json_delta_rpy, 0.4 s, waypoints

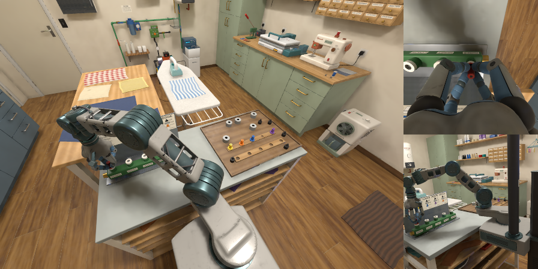R 539 379 111, 0 0 -100, 69 72 0, 13, tips 0 -15 158, 17 0 158, 0 17 157, -16 0 158. Base. Head -23 46. Camera 14 132 704, 64 -27 -72, -39 -92 0

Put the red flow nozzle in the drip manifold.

{"arm": {"position": {"x": -3.2, "y": -21.8, "z": 34.5}, "grip": 0.18, "thumb": {"thumb_x": 0.0, "thumb_y": -8.8, "thumb_z": -0.1}, "index": {"index_x": 7.5, "index_y": 0.0, "index_z": -0.2}, "middle": {"middle_x": 0.0, "middle_y": 7.7, "middle_z": -0.1}, "ring": {"ring_x": -8.6, "ring_y": 0.0, "ring_z": -0.1}}}
